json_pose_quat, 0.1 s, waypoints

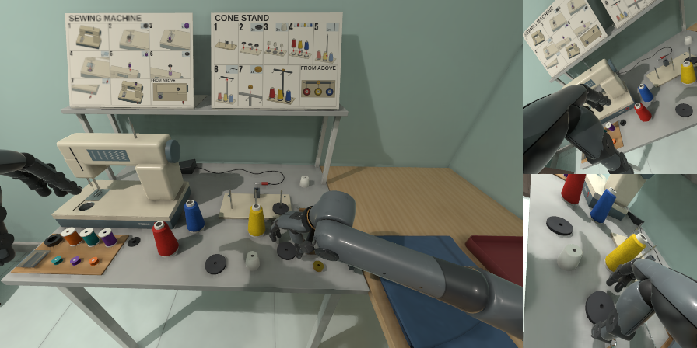R 506 -100 30, -1 -1 -100, 76 65 -1, 68, tips 17 5 124, 27 89 124, 6 89 125, -13 40 67. L 360 299 319, 6 -4 -100, -100 -7 -5, 96, tips 17 13 122, 29 -106 123, 6 -107 125, -18 -107 121. Base. Head -3 34. Camera 139 -5 528, 83 -4 -56, -5 -100 0
{"right": {"position": [0.506, -0.100, 0.030], "rotation": [0.000, 0.420, 0.908, -0.007], "gripper": 0.068, "thumb": [0.017, 0.005, 0.124], "index": [0.027, 0.089, 0.124], "middle": [0.006, 0.089, 0.125], "ring": [-0.013, 0.040, 0.067]}, "left": {"position": [0.360, 0.299, 0.319], "rotation": [0.003, -0.732, 0.681, -0.035], "gripper": 0.096, "thumb": [0.017, 0.013, 0.122], "index": [0.029, -0.106, 0.123], "middle": [0.006, -0.107, 0.125], "ring": [-0.018, -0.107, 0.121]}, "base": [0.000, 0.000, 0.000], "head": [-0.054, 0.593]}

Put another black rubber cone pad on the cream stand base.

{"right": {"position": [0.506, -0.100, 0.015], "rotation": [0.000, 0.422, 0.907, -0.006], "index": [0.028, 0.089, 0.124]}, "left": {"position": [0.360, 0.298, 0.319], "rotation": [0.003, -0.733, 0.679, -0.036]}, "head": [-0.058, 0.595]}
